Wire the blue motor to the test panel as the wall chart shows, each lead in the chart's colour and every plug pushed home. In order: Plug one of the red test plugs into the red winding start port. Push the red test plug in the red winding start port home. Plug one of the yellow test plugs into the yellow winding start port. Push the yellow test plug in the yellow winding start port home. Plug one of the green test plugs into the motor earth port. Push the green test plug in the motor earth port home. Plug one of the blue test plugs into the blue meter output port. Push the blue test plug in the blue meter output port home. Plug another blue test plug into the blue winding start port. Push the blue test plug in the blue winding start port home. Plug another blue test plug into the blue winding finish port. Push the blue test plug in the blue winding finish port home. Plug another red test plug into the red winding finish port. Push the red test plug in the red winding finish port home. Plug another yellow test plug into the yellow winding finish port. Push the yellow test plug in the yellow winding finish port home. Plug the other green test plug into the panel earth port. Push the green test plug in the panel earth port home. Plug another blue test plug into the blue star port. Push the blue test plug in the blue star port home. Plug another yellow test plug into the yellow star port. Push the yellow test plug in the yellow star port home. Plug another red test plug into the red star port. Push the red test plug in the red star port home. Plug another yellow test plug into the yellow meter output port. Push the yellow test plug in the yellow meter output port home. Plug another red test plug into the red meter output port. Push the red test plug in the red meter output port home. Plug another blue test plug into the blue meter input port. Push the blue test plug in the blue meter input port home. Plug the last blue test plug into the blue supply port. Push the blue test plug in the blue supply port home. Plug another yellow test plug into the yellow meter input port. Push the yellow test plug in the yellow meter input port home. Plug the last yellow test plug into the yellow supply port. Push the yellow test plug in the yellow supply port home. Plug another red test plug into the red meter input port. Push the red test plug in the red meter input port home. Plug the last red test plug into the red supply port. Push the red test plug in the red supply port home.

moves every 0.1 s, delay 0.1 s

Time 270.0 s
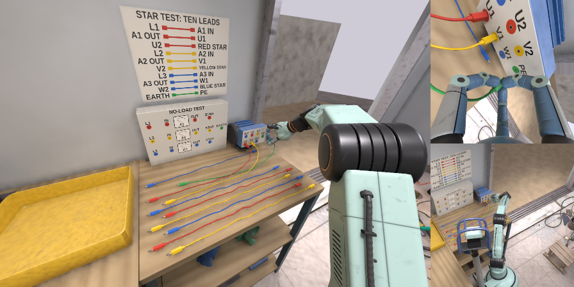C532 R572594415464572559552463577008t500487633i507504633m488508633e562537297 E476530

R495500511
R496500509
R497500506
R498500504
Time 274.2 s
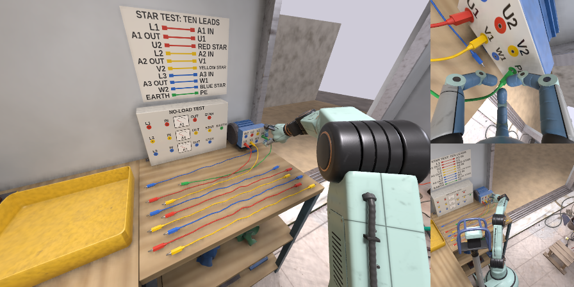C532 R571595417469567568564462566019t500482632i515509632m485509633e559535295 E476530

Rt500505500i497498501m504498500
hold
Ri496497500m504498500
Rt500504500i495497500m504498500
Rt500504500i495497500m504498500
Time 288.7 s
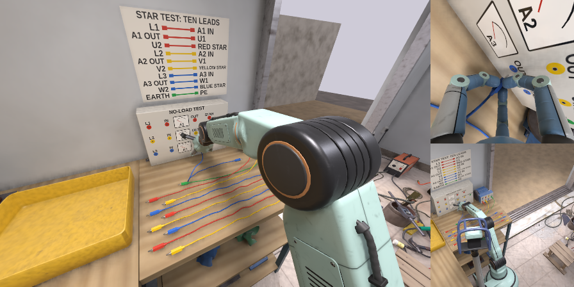C532 R481600402472570566565463566008t500487633i507505632m488507633e532531285 E476530

R500500500500499500500t500503498i501500500m503496497
hold
Ri499499499
Rm503497497
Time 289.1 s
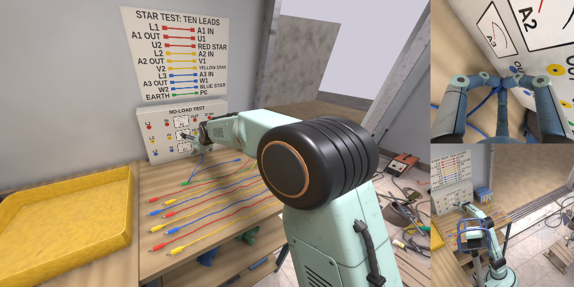C532 R481601403472570565565464567008t500487633i508505632m488507633e532531285 E476530

hold
R499499503501497500500
R497498506502493500500
R497498507502494500500
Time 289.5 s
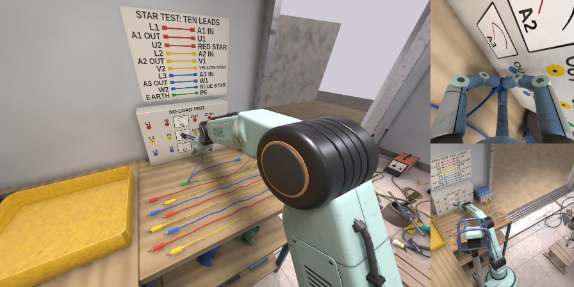C532 R480600403471570565563463568007t500487633i507504631m488508633e532531286 E476530

R497499507502497501500m504496497
R498499506
R498500505500499500500
Rm504497498
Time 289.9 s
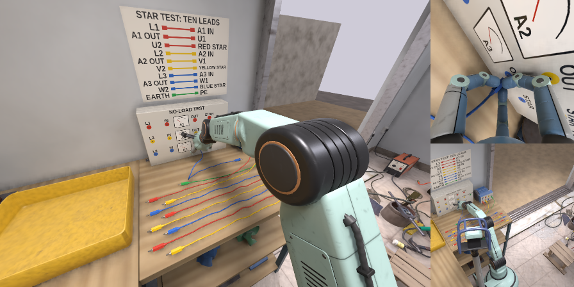C532 R479600406466568565560462571007t500487633i507504631m488508633e532533288 E476530

hold
hold
R499500501505500502500t500505497i497498498m507495495
R499499500509500504500t500508495i494496495m511493492
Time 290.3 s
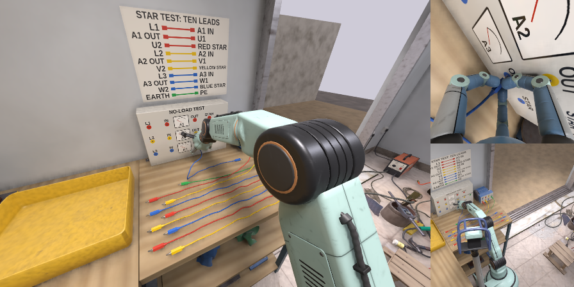C532 R479600406466568565559462571007t500487633i506504631m488507633e532533289 E476530

R499499500510500505500t500509494i492496494m512492491
R499500502509500504500i495497496m512493491
R499500504505501502500t500510493i495498497m513492490
R498499505t500511492i495497497m515491488
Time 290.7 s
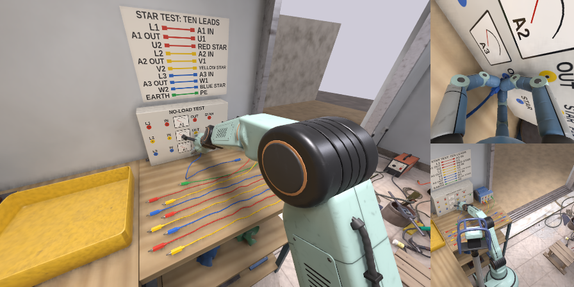C532 R478600407462557573561457566005t500487633i503502628m488507633e533532286 E476530

Rt500512491i494496496m516490487
hold
hold
Ri494497497
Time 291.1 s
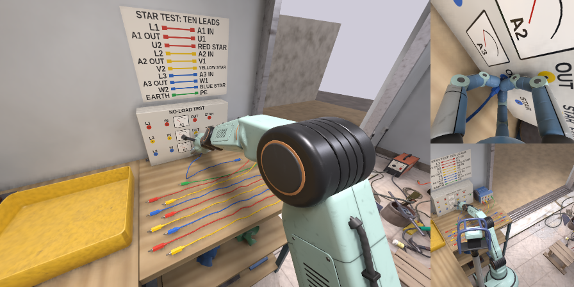C532 R478599408463556574562456565004t500487633i503502628m488507633e532532287 E476530

Rt500509494i496498498m512493491
R499499501t500503498i498499499m505497497
R500500500t500499500i501500500m499500500
R500500499t500497500i503502500m497502500
R500500498t500494500i505503500m495503500
